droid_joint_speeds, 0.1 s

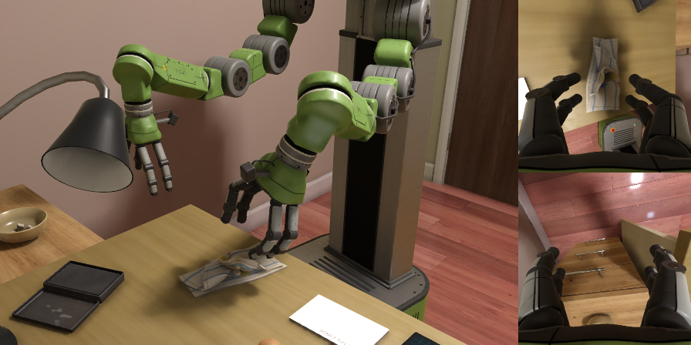R joints -16 41 28 43 121 147 47, 636 -38 765, 0 0 -100, 0 100 0, 126, tips 18 -74 147, 18 74 147, -18 74 147, -18 -74 147. L joints 29 34 46 34 72 -129 117, 659 389 823, 34 -30 -89, -4 -95 31, 69, tips 18 43 147, 18 -43 146, -18 -44 146, -18 42 147. Torso joints 505. Camera 1121 1024 1284, -55 -73 -41, -79 61 0

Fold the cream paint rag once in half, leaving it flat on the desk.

[0.00, 0.00, -0.01, 0.00, 0.00, 0.00, 0.00, 0.00, 0.000, 0.000, 0.000, 0.000, 0.000, 0.000, 0.000, 0.000, 0.000, 0.000, 0.000, 0.000, -0.24, -0.30, 0.49, 0.24, -0.46, -0.26, 0.40, 0.45, 0.000, 0.000, 0.000, 0.000, 0.000, 0.000, 0.000, 0.000, 0.000, 0.000, 0.000, 0.000, 0.000]
